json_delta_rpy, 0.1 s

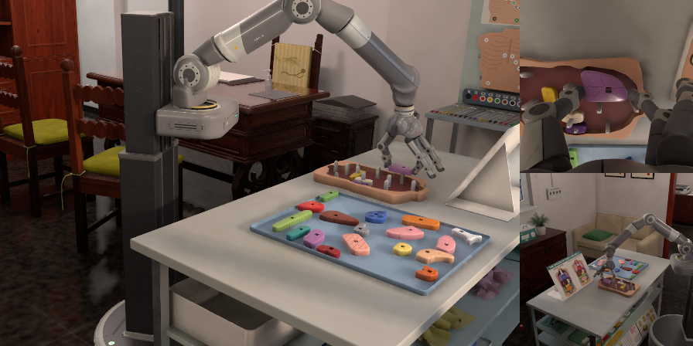R 712 113 899, 7 12 -99, 86 -50 0, 74, tips 0 -50 176, 30 118 163, 0 47 178, -30 119 162. Base. Camera 596 -1759 1450, -17 93 -31, 98 19 4

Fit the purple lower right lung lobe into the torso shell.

{"arm": {"position": {"x": 0.1, "y": -0.1, "z": -2.7}, "grip": 0.39}}
